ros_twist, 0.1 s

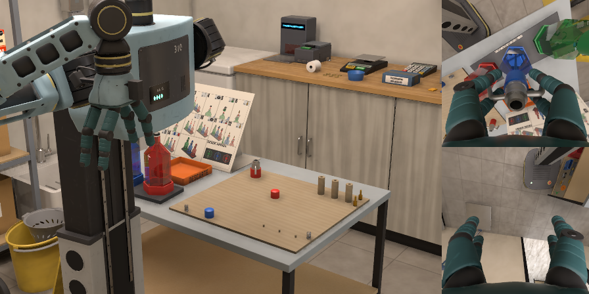R 239 -340 485, 0 0 -100, 0 100 0, 112, tips 19 -66 131, 19 66 131, -19 66 131, -19 -66 131. L -363 452 215, 0 0 -100, -82 57 0, 41, tips 20 29 131, 19 -29 131, -19 -27 130, -19 27 130. Base. Camera 880 -1137 839, -46 82 -33, 88 48 -1

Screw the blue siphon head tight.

right_twist: {linear: {x: 0.000, y: 0.000, z: 0.000}, angular: {x: 0.00, y: 0.00, z: 0.00}}
right_gripper: {position: 0.112}
right_thumb: {thumb_x: 0.000, thumb_y: 0.000, thumb_z: 0.000}
right_index: {index_x: 0.000, index_y: 0.000, index_z: 0.000}
right_middle: {middle_x: 0.000, middle_y: 0.000, middle_z: 0.000}
right_ring: {ring_x: 0.000, ring_y: 0.000, ring_z: 0.000}
left_twist: {linear: {x: -0.002, y: -0.002, z: 0.130}, angular: {x: 0.00, y: 0.00, z: 0.00}}
left_gripper: {position: 0.037}
left_thumb: {thumb_x: -0.003, thumb_y: -0.009, thumb_z: -0.002}
left_index: {index_x: 0.000, index_y: 0.000, index_z: 0.000}
left_middle: {middle_x: 0.000, middle_y: 0.000, middle_z: 0.000}
left_ring: {ring_x: 0.000, ring_y: -0.017, ring_z: 0.003}
cmd_vel: {linear: {x: 0.000, y: 0.000}, angular: {z: 0.00}}
